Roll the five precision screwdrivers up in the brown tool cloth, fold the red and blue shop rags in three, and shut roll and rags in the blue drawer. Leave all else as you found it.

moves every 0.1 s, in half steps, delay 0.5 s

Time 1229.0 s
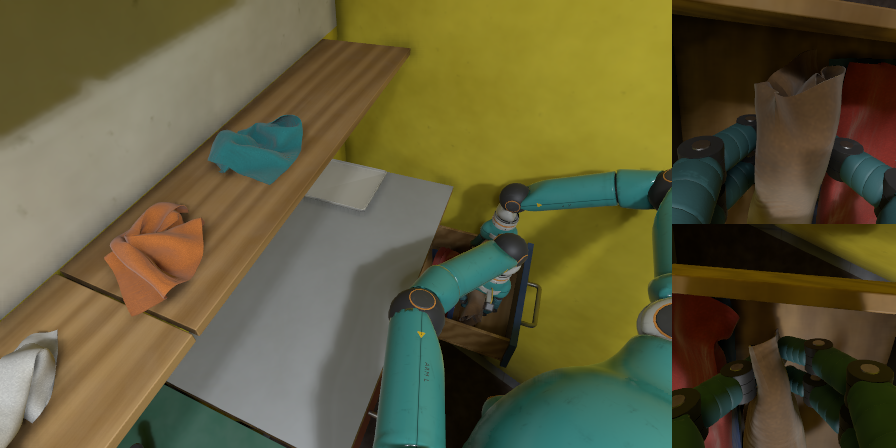C545 R588726432491599505595510471002t500484646i512503646m488503647e648634391 L570724390489599505408488536012t500526646i512497647m488497646e521649340

R500506500 L500508498500498498500
R502510500 L500512500
R502512500 L500514500
R500514498498500498500 L502516500
R500514498e487498506 L502516498498500498500
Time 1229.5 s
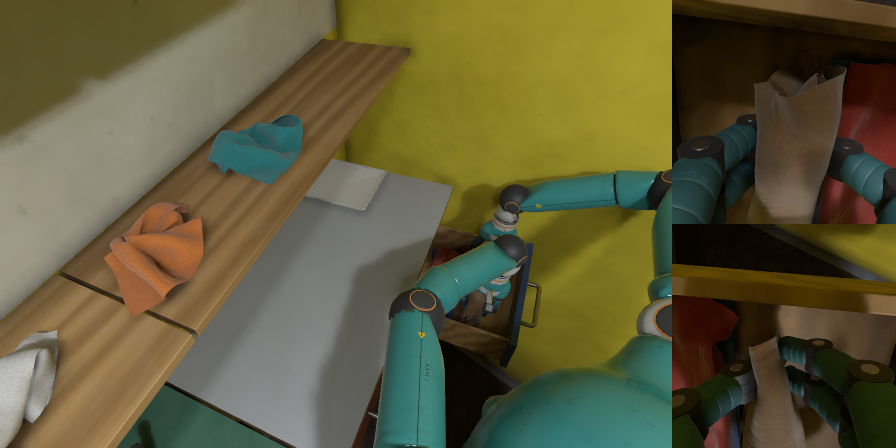C545 R588727432491599505595510471002t500484646i512503646m488503647e648634391 L570725390489599505408488536012t500526646i512497647m488497646e521650340

R502514498498500498500e491502505 L502516498
R502512500e491506505 L502514498498500498500
R504516499499500496500 L504516499499502496500
R504510501499500496500 L504514499499500496500
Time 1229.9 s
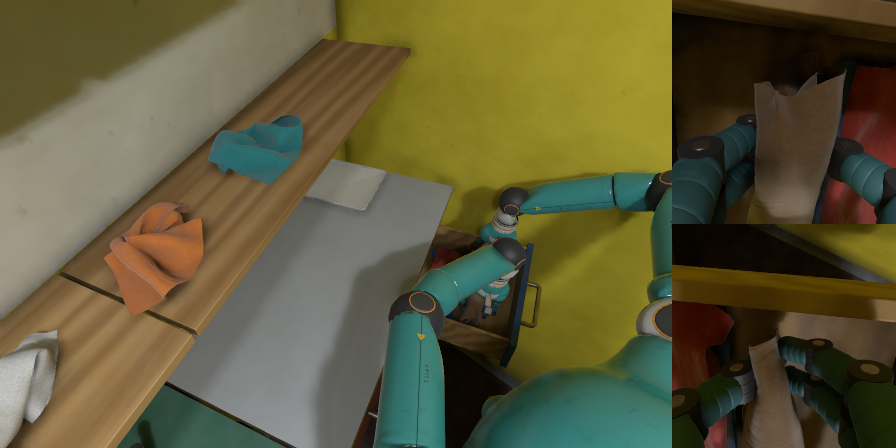C545 R588729431491599504595510471002t500484646i512503646m488503647e648635391 L570728390490599505407489535012t500526646i512497647m488497646e521651340

R505514497499500496500 L505518497499500496500
R505512497499500496500 L504514499499500496500
R505514497499500496500 L504514499499500496500
R504512499497500495500 L507514497497500495500
